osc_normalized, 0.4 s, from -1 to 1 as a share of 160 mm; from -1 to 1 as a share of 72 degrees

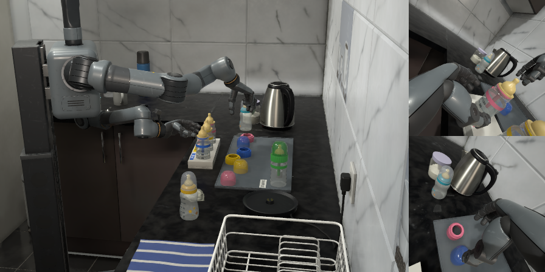R 696 35 158, 0 1 -100, 93 36 0, 72, tips 17 3 123, 28 91 125, 6 91 125, -13 41 67. L 504 51 74, 90 -36 -26, -37 -93 0, 64, tips 17 -6 124, 27 -87 125, 6 -87 125, -13 -40 67. Base. Camera 138 -1927 727, 19 93 -32, 98 -20 -1

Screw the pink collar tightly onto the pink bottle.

[0.204, 0.176, -0.391, -0.002, 0.003, 0.114, -0.50, 0.000, 0.000, 0.000, 0.000, 0.000, 0.000, 0.000, 0.000, 0.000, 0.000, 0.000, 0.000, 0.000, 0.000, 0.000, 0.000, 0.000, 0.000, -0.33, 0.000, 0.000, 0.000, 0.000, 0.000, 0.000, 0.000, 0.000, 0.000, 0.000, 0.000, 0.000, 0.000, 0.000, 0.000]
